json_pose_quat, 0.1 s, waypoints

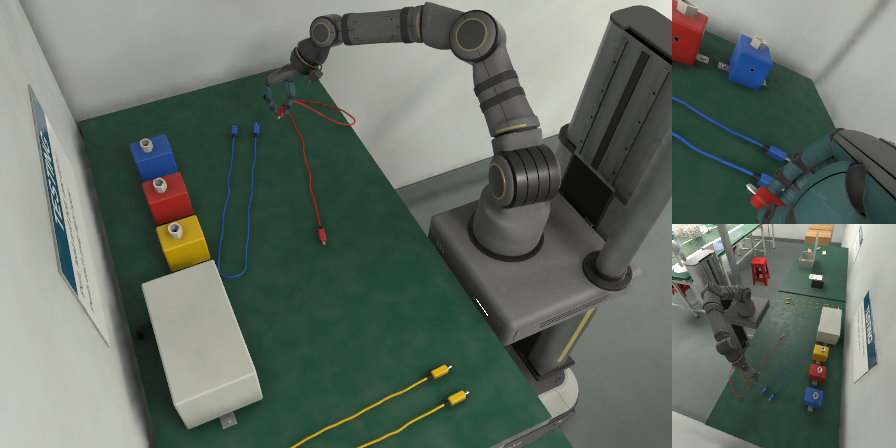R 358 -475 82, 11 15 -98, 81 -58 0, 8, tips 13 29 105, 18 49 105, 4 49 105. Base. Camera 652 544 940, -25 -59 -77, -92 40 -1
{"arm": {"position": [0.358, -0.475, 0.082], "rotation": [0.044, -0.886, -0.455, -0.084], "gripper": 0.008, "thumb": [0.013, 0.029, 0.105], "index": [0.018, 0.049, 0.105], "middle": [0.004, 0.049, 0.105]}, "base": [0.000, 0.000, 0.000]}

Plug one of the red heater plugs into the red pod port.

{"arm": {"position": [0.370, -0.466, 0.082], "rotation": [0.039, -0.889, -0.449, -0.080], "gripper": 0.000, "thumb": [0.014, 0.045, 0.099], "index": [0.017, 0.039, 0.101], "middle": [0.004, 0.044, 0.102]}, "base": [0.000, -0.001, -0.001]}
